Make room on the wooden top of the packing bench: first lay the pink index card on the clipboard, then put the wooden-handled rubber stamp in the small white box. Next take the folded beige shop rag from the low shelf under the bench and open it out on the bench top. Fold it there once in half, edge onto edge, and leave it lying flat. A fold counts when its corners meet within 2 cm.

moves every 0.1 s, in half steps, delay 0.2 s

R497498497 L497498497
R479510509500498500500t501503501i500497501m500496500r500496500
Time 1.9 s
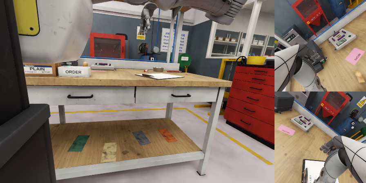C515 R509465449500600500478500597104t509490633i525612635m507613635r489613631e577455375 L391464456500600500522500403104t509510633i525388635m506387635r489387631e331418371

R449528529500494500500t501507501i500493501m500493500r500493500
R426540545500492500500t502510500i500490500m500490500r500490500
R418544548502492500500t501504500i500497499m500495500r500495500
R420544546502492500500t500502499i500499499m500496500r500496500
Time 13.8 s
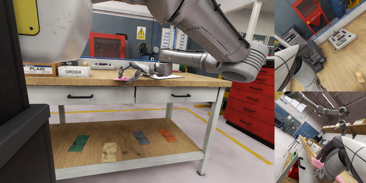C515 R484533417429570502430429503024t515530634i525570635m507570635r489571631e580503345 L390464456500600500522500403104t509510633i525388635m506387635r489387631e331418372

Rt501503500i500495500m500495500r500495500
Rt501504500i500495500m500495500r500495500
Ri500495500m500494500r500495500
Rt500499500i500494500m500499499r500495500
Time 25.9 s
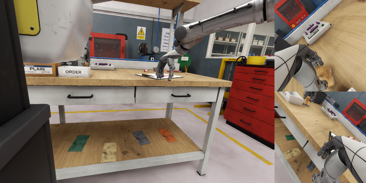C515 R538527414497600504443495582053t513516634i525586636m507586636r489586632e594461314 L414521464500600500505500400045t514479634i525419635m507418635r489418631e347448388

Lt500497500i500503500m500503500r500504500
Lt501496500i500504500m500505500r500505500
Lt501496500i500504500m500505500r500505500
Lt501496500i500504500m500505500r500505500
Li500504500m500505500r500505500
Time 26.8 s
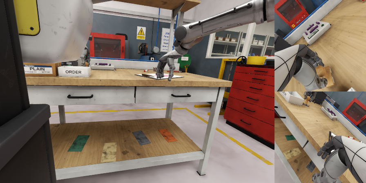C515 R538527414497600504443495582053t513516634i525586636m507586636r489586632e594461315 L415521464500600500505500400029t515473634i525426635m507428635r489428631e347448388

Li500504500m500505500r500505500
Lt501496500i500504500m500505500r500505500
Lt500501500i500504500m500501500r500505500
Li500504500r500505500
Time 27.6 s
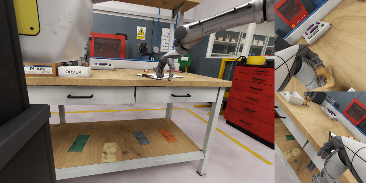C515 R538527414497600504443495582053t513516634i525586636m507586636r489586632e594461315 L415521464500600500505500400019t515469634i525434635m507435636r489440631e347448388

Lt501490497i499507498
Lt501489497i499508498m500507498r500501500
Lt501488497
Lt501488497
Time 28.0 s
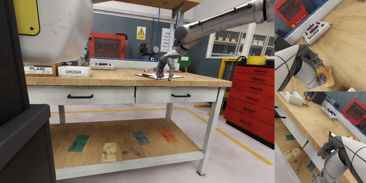C515 R538527414497600504443495582053t513516634i525586636m507586636r489586632e594461315 L415521464500600500505500400017t516467634i525433635m507435636r489439631e347448388

Lt501488497
Lt501488497
Lt501488497
Lt501488497
Lt501488497
Lt501488497m499506497
L500476498t501488497
L498440498t501488497
L499414494t501488497
L497408486t500488497
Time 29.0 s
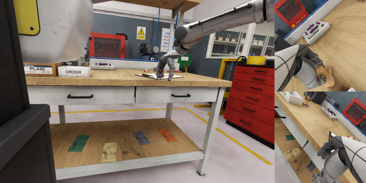C515 R538527414497600504443495582053t513516634i525586636m507586636r489586632e594461314 L415519464500600500505500400016t516468634i525434635m506436636r489440631e347448388

L497426466500510500500t501486496
L495456440500524500500t501484495i499508497m500506497
L493482418500534500500t501483495i499509497m500507497
R497496497 L490494406500538500500t501483495
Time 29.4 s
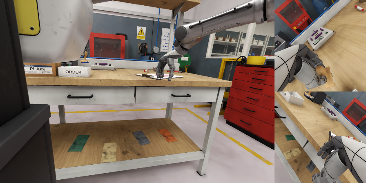C515 R538527414497600504443495582053t513516634i525586636m507586636r489586632e594461314 L415502461500600500503500400016t516468634i525434635m506436636r489440631e344438385

L491500400498540500500t500484495
L492500397498540498500t500484495
L495500419498530498500t500484495
L495500460498514498500t500484495
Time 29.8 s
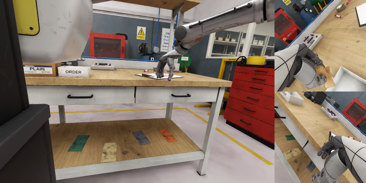C515 R538526413497600504443495582053t513516634i525586636m507586636r489586632e594461314 L413500442499600501476501403016t516467634i525434635m506436635r489440631e330436377

Lt500484495
Lt500484495
L500500498t500484495
Lt500484495
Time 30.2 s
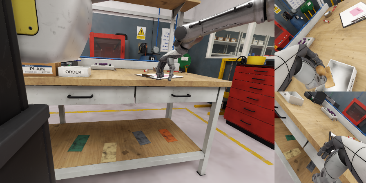C515 R538526413497600504443495582053t513516634i525586636m507586636r489586632e594461314 L413500432500600500463500407016t516467634i525434635m506436635r489440631e324436373

Lt500484495
L499498496t500484495
Lt500484495
L499498496t500484495
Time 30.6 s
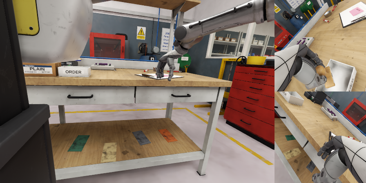C515 R538526413497600504443495582053t513516634i525586636m507586636r489586632e594461314 L413500432501600500463500407016t516467634i525434635m506436635r489440631e324436373

Lt500484495
Lt500484495
L497504497t500484495
L501534494t500484495
L502566489t499484495
L502570489t499484495
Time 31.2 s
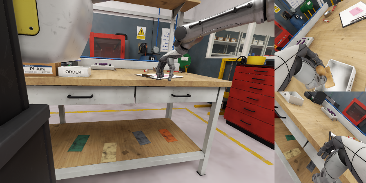C515 R538526413497600504443495582053t513516634i525586636m507586636r489586632e594461314 L413501431500600500463500407016t516467634i525434635m506436635r489440631e324437373

L502558489t499484495
L500540492t499484495
L499526496t499484495
L500520498t499484495
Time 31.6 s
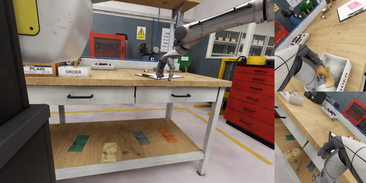C515 R538527414497600504443495582053t513516634i525586636m507586636r489586632e594461314 L413515430501600500463500407016t516467634i525434635m506436635r489440631e324444375

L500518498t499484495
L498510498t499484495
Lt499484495
Lt499484495
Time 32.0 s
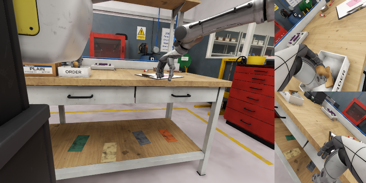C515 R538527414497600504443495582053t513516634i525586636m507586636r489586632e594461314 L414520430500600500463500407016t516467634i525434635m506436635r489440631e325447376

Lt499484495
Lt499484495
Lt499484495
Lt499484495
L500496498t499484495
Lt499484495
Lt498484495
L498498498t498484495
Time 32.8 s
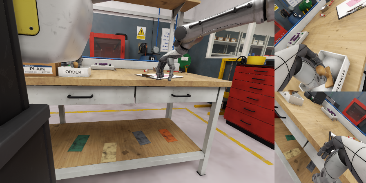C515 R538526414497600504443495582053t513516634i525586636m507586636r489586632e594461314 L414520430500600500463500407016t516467634i525434635m506436635r489440631e325447376

Lt498484495
Lt499492498i500504499m500504499
Lt500499500i500501500m500501500
Lt500501500i500499500m500499500r500499500
hold
Lt500500499i500499500m500499500r500498500
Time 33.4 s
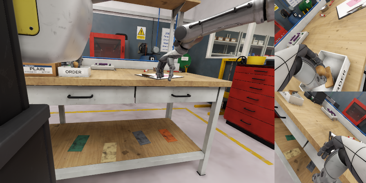C515 R538526414497600504443495582053t513516634i525586636m507586636r489586632e594461314 L413520430500600500463500407017t515468634i525433635m506436636r489440631e325447376

Lt500501500i500499500m500499500r500498500
Lt499504500i500495500m500495500r500495500
Lt499508500i500492500m500489499r500490500
Lt498510500i500489500m500487499r500487500
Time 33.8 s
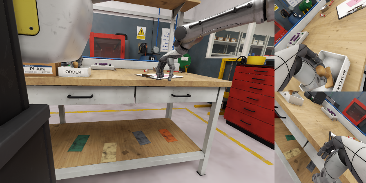C515 R538526414497600504443495582053t513516634i525586636m507586636r489586632e594461314 L413520430500600500463500407020t515470634i525432635m506434636r489438631e325447376

Lt499507500m500490500r500489500
Lt500503500m500495500r500490500
hold
Lr500496500
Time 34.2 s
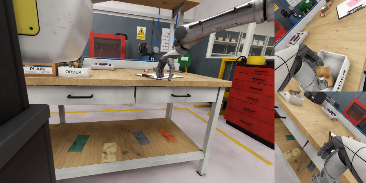C515 R538527414497600504443495582053t513516634i525586636m507586636r489586632e594461314 L413520430500600500463500407042t514479634i525421635m506421635r489425631e325447376

hold
hold
hold
L500456498
L500412498
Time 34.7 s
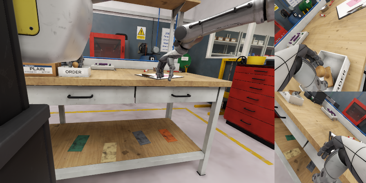C515 R538526414497600504443495582053t513516634i525586636m507586636r489586632e594461314 L413520430500600500463500407044t514480634i525420635m506419635r489418631e325447376

L499392496
L499394496
L498394498
L500402498
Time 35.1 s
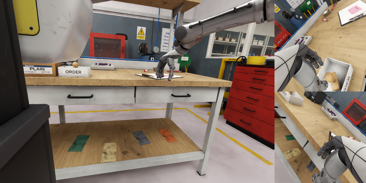C515 R538526413497600504443495582053t513516634i525586636m507586636r489586632e594461314 L414502430501600500463500407044t514480634i525419635m506419635r489418631e324439374

L500440498e505466493
L498478498
hold
hold
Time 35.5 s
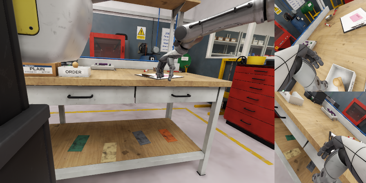C515 R538526413497600504443495582053t513516634i525586636m507586636r489586632e594461314 L414486430500600500463500407044t514480634i525419635m506419635r489418631e324429371

hold
L499498496
hold
L499498496
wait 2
L499500496
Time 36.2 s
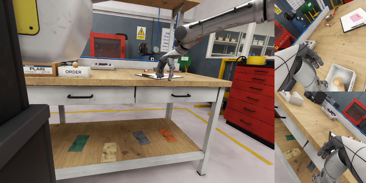C515 R538527414497600504443495582053t513516634i525586636m507586636r489586632e594461314 L414486430500600500463500407044t514480634i525419635m506419635r489418631e324429371

L505502493500500498500
L521510485494498489500
L545520472485494477500e509518512
L569528459476490464500e514524517
L588530444468486454500e515534521
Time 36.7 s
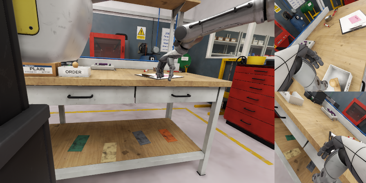C515 R538526413497600504443495582053t513516634i525586636m507586636r489586632e594461314 L419489426509599494465498406044t514480634i525419635m506419635r489418631e325431372

L605530428455480444500e520546526
L617526416441474437500e525556529
L623514408428468432500e525566529
L623498406413462431500e529570529
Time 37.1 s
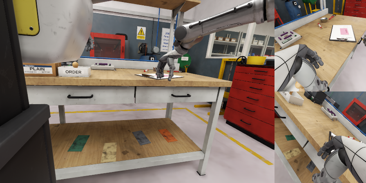C515 R538527414497600504443495582053t513516634i525586636m507586636r489586632e594461314 L439494414542587473473483405044t514480634i525419635m506419635r489418631e328436376

L618484409399456432500e528580527
L607474420388452434500e534592525
L595468437376450437500e537592521
L580470454367450443500e540594516
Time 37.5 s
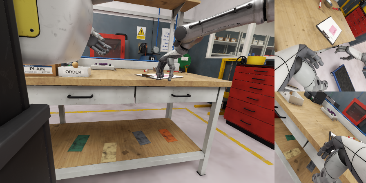C515 R538527414497600504443495582053t513516634i525586636m507586636r489586632e594461314 L468491394584527453479436426044t514480634i525419635m506419635r489418631e334450382

L566480474363452452500e539600510
L552492487362454458500
L542508495363458464500e545592501
L532524497368462467500e542590495
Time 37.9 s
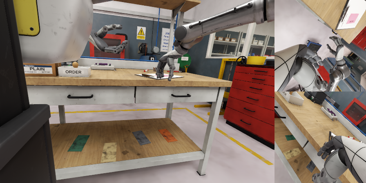C515 R538526414497600504443495582053t513516634i525586636m507586636r489586632e594461314 L485483388592462497462408499044t514480634i525419635m506419635r489418631e343468386

L524536497377466471500e539580492
L520544496391470477500e537568490
L517546492402474482500e534562489
L514544487417478487500e530550489
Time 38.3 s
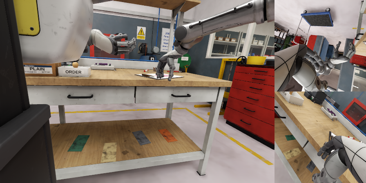C515 R538526414497600504443495582053t513516634i525586636m507586636r489586632e594461315 L491489391575469558435450557044t514480634i525419635m506419635r489418631e352485386

L509538484434482490500e525536493
L505530485451486492500e519526494
L502520489468490495500e513518495
L501510494483496498500
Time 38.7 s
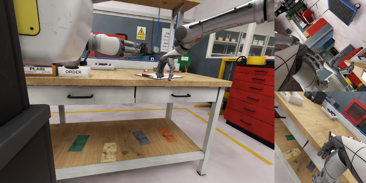C515 R538527414497600504443495582053t513516634i525586636m507586636r489586632e594461315 L494500390563503578423493563044t514480634i525419635m506419635r489418631e358496383

hold
hold
hold
hold
hold
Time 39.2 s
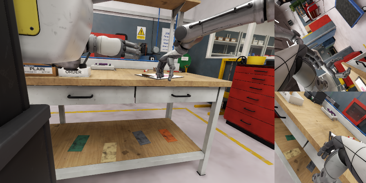C515 R538526414497600504443495582053t513516634i525586636m507586636r489586632e594461315 L494502389561511579421502561044t514480634i525419635m506419635r489418631e359498383

hold
L498496498
hold
L500498498
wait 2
Le501534484
Le501568465
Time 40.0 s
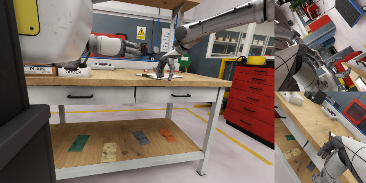C515 R538526414497600504443495582053t513516634i525586636m507586636r489586632e594461315 L494502389561511579421501561044t514480634i525419635m506419635r489418631e360498383

Le504580454
Le510580451
Le515578448
Le519574445
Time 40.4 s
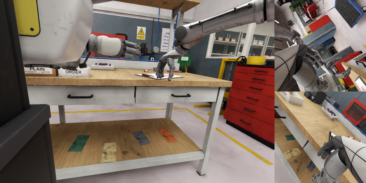C515 R538526413497600504443495582053t513516634i525586636m507586636r489586632e594461315 L494502390561511579421501561044t514480634i525419635m506419635r489418631e360509377

Le524572442
Le530570438
Le534566438
Le527544455
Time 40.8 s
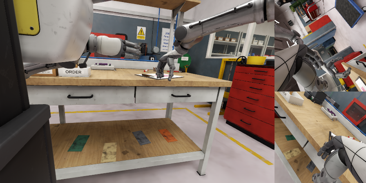C515 R538526414497600504443495582053t513516634i525586636m507586636r489586632e594461315 L494502390561511579421502561044t514480634i525419635m506419635r489418631e363525365

hold
hold
hold
hold
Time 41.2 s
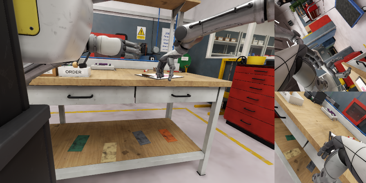C515 R538526413497600504443495582053t513516634i525586636m507586636r489586632e594461315 L494502389561510579421501561044t514480634i525419635m506419635r489418631e368534356

hold
R500502498 L498502498
R498508498e500508502 L498510498e502510502
R498516498e500518502 L500516498e502520502
R498522498e500526500 L499522496e503526503
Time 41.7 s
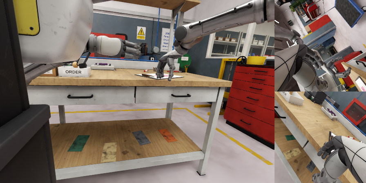C515 R538527414497600504443495582053t513516634i525586636m507586636r489586632e594461315 L494502389561511579421501561044t514480634i525419635m506419635r489418631e368534356

R500526498e500530500 L499526496e500528502
R500532498e500534500 L498534498e500534502
R498540498e500538502 L498540498e500540500
R497546497e500542502 L498546498e500544498
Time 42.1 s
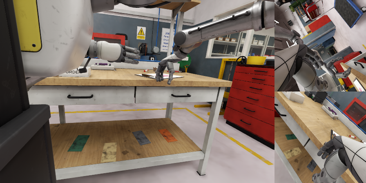C515 R538532414497600504443495582053t513516634i525586636m507586636r489586632e594466315 L494507389561511579421501561044t514480634i525419635m506419635r489418631e368540356

R500546498e500544502 L500548498e499544496
R500544498e500542502 L500544498e502542498
R498538498e500540502 L499538496e502540502
R497538497e500540500 L497540497e500540502
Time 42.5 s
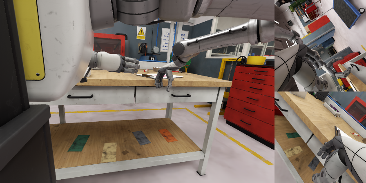C515 R538542414497600504443495582053t513516634i525586636m507586636r489586632e594475315 L494518390561511579421502561044t514480634i525419635m506419635r489418631e368549355

R497540497e500540500 L498540498e500542502
R500540498e500542500 L498540498e502542502
R500540498e500542500 L500540498e502542502
R500540498e500542502 L500540498e502542502
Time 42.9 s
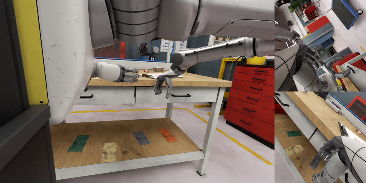C515 R538551413497600504443495582053t513516634i525586636m507586636r489586632e594484315 L494527389561511579421501561044t514480634i525419635m506419635r489418631e368558355

R498542498e500542502 L500542498e500542500
R498538498e500540502 L498540498e500540500
R500536498e500538500 L498538498e500538502
R500536498e500540500 L499536496e503540503
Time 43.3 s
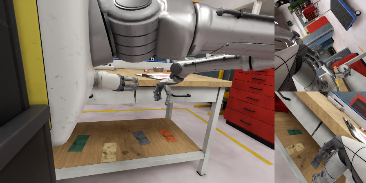C515 R538561414497600504443495582053t513516634i525586636m507586636r489586632e594493315 L494536389561510579421501561044t514480634i525419635m506419635r489418631e368568355

R498540498e500542500 L499540496e502542502
R498540498e500542500 L500540498e500542502
R500538498e500540500 L498538500e500540502
R500538498e500540500 L498538498e502540502
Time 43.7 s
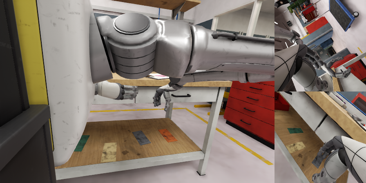C515 R538569414497600504443495582053t513516634i525586636m507586636r489586632e594502315 L494545389561511579421501561044t514480634i525419635m506419635r489418631e368576355

R500540498e500542500 L500542498e500542500
R498540498e500540502 L500542498e500542500
R498538498e500540502 L500538498e500540502
R500538498e500540500 L498536498e500540502
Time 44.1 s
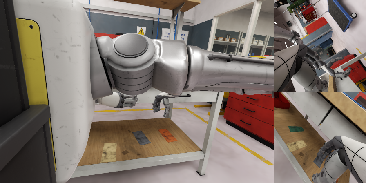C515 R538578414497600504443495582053t513516634i525586636m507586636r489586632e594511315 L494554389561511579421501561044t514480634i525419635m506419635r489418631e368586355

R500540498e500540500 L498540498e500540500
R500540498e500540500 L500540498e500540500
R498536498e500538500 L500538498e502540502
R498538498e500540500 L500540498e502542502
